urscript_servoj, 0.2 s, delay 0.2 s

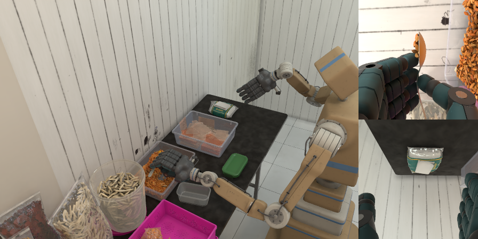R joints 26 44 134 33 -98 -56, 576 -304 966, 77 0 -64, 0 100 0, 156, tips 0 -96 181, 43 93 184, 14 93 184, -14 93 184, -43 93 184. L joints 15 41 92 -5 -14 44, 731 480 925, 100 8 3, 3 3 -100, 0, tips 0 11 178, 43 -10 183, 14 -10 183, -14 -10 183, -43 -10 183. Torso joints 390. Camera -29 1410 2031, 45 -68 -58, -85 -52 -6
servoj([0.4597, 0.7640, 2.3301, 0.5775, -1.7036, -0.9796]) # right
rq_move(0) # right
set_thumb([0.000, -0.096, 0.181]) # right
set_index([0.043, 0.093, 0.184]) # right
set_middle([0.014, 0.093, 0.184]) # right
set_ring([-0.014, 0.093, 0.184]) # right
set_little([-0.043, 0.093, 0.184]) # right
servoj([0.2549, 0.7199, 1.6077, -0.0917, -0.2510, 0.7722]) # left
rq_move(255) # left
set_thumb([0.000, 0.011, 0.178]) # left
set_index([0.043, -0.010, 0.183]) # left
set_middle([0.014, -0.010, 0.183]) # left
set_ring([-0.014, -0.010, 0.183]) # left
set_little([-0.043, -0.010, 0.183]) # left
set_torso([0.390])

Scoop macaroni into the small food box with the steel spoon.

servoj([0.4612, 0.7606, 2.3285, 0.5750, -1.7056, -0.9820]) # right
servoj([0.0531, 0.8371, 1.7879, -0.4024, -0.3030, 1.1884]) # left
set_thumb([0.000, -0.009, 0.168]) # left
set_index([0.043, -0.002, 0.179]) # left
set_middle([0.014, 0.000, 0.179]) # left
set_ring([-0.014, 0.000, 0.179]) # left
set_little([-0.043, 0.000, 0.179]) # left
